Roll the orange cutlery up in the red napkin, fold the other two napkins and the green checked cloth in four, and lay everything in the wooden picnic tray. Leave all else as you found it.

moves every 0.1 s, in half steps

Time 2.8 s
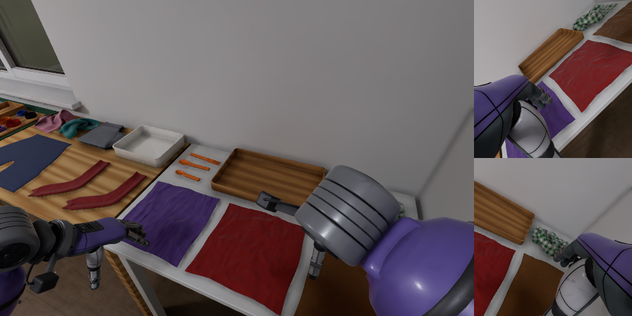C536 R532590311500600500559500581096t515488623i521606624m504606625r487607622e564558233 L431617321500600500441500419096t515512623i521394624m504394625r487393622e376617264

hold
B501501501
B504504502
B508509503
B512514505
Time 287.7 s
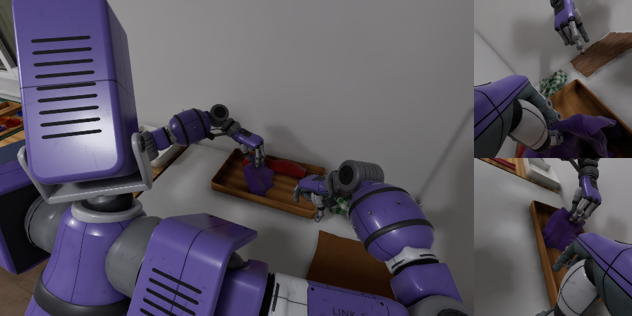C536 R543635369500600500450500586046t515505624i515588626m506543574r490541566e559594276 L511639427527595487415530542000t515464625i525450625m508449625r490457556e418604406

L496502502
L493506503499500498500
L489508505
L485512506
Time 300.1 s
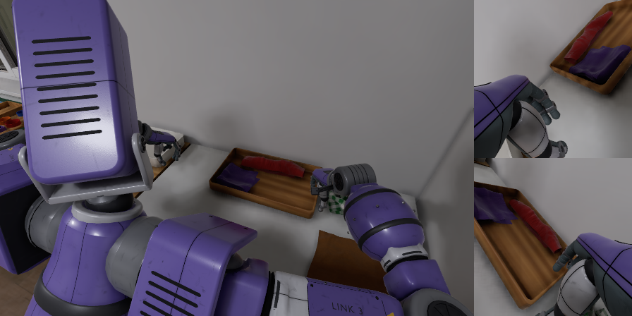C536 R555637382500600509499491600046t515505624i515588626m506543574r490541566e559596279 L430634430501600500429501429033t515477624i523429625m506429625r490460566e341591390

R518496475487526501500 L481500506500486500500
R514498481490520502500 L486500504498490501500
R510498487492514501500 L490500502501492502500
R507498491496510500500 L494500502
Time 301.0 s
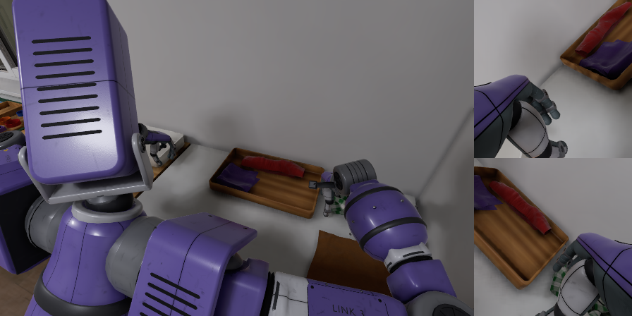C536 R558636376500600500517499599046t515505624i515588626m506543574r490541566e559595278 L427634431500600500437500423033t515477624i523429625m506429625r490460566e339591388

B491499500
B477498500
R498498496500500500500 B462497500
R497496493 B451496500
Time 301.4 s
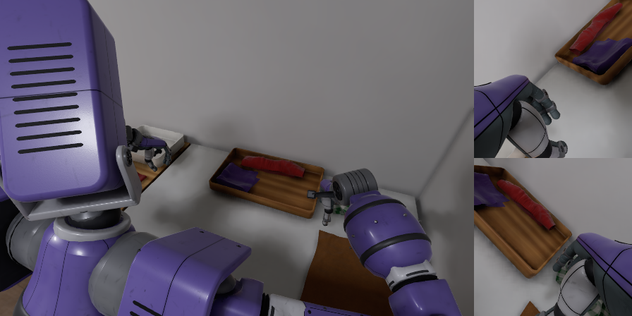C536 R554637366500600500517500599046t515505624i515588626m506543574r490541566e556595270 L423634420500600500436500423033t515477624i523429625m506429625r490460566e336591380

B445496500
B448496499
B454496499
B467497500
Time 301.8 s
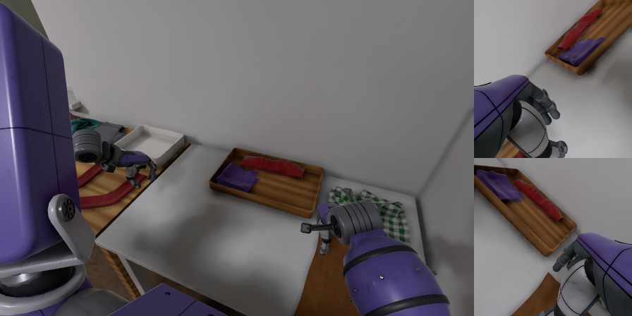C536 R547636345500600500517500599046t515505624i515588626m506543574r490541566e548595248 L415634399500600501436501423033t515477624i523429625m506429625r490460566e329591359

B482499500
R502502506
hold
hold
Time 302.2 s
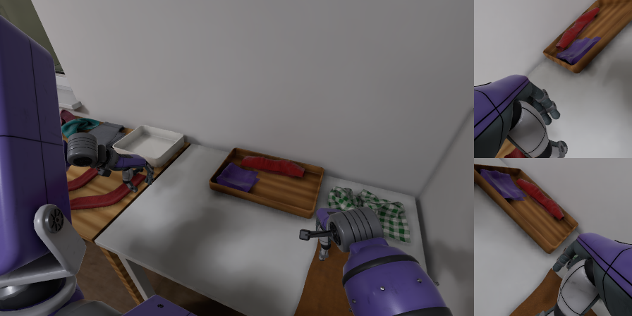C536 R546636343500600500517500599046t515505624i515588626m506543574r490541566e547595244 L415634398500600500436500423033t515477624i523429625m506429625r490460566e327591355

hold
hold
hold
hold
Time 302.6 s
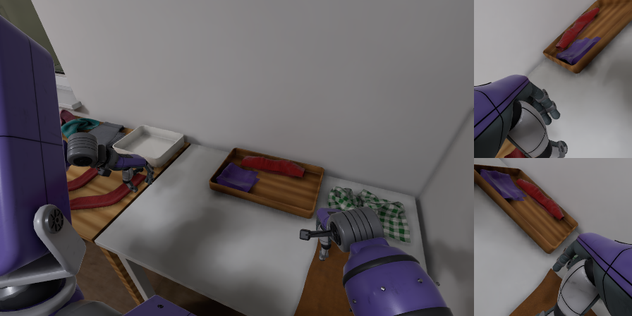C536 R546636343500600500517500599046t515505624i515588626m506543574r490541566e547595244 L415634398500600500436500423033t515477624i523429625m506429625r490460566e327591355

Ri500502500m500500501
Rt500496500i502507500m499502513
Rt500489500i505512500m499513534
Rt500486499i506513499m499542546
Rt500488499i506507500m501553534
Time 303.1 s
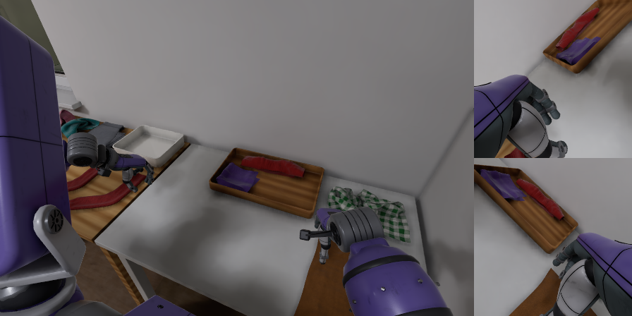C536 R546636343500600500517500599069t515495624i520600625m505558611r490541566e547595244 L415634398500600500436500423033t515477624i523429625m506429625r490460566e327591355

Rt500493499i504505499m501545515
Ri502503499m501525501
Rm501511500
Ri500499500m500501499
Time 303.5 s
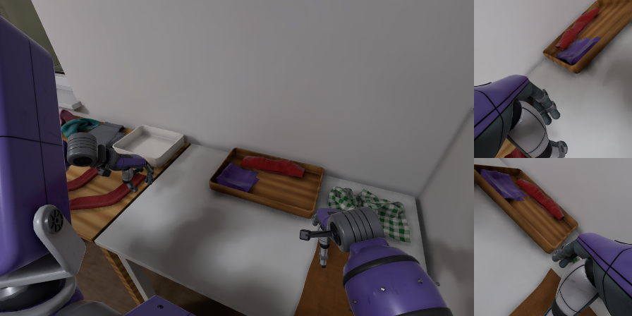C536 R546636343500600500517500599096t515488623i524605624m506604625r490541566e547595244 L415634398500600500436500423033t515477624i523429625m506429625r490460566e327591355

R500502500t500504501i500494501m500495500
R501504497500502500500m500495500
R503510497500506500500t500505501
R502516495500508500500t500506501i500498500m500498500
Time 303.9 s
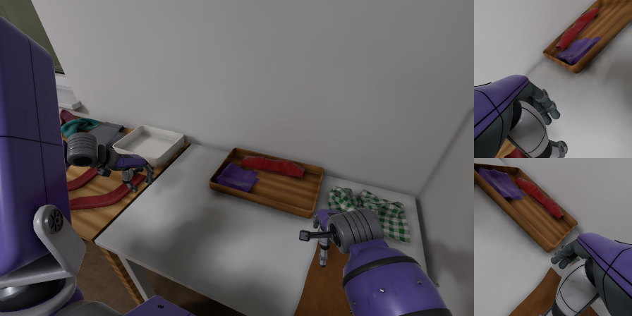C536 R546637342500600500519500598092t515492624i524599625m506600625r490541566e547595244 L415634398500600500436500423033t515477624i523429625m506429625r490460566e327591355

R504522494500510500500t500502500i500500501m500499500
R503526492500512500500i500501500
R505530491500514500500
R505532491500514500500
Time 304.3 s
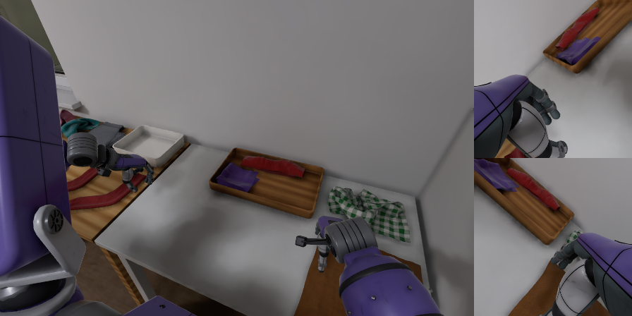C536 R547642341500600500526500597089t515495624i524599626m506599625r490541566e546595242 L415634398500600500436500423033t515477624i523429625m506429625r490460566e327591355

R505532491500516500500
R505532491500516500500
R505530491500512500500
R503528492500510500500
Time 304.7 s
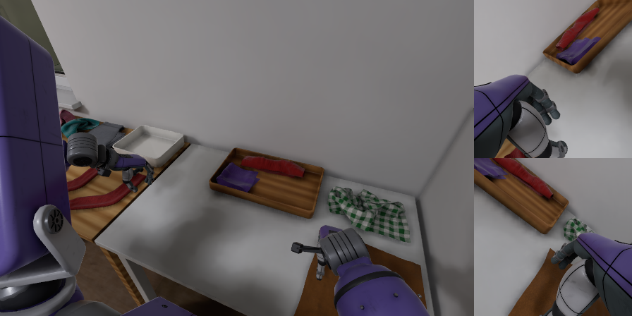C536 R548650339500600500537500593090t515494624i524600625m506599625r490541566e546595241 L415634398500600500436500423033t515477624i523429625m506429625r490460566e327591355

R502526495500508500500
R501526497
R502524499500502500500
R502522499
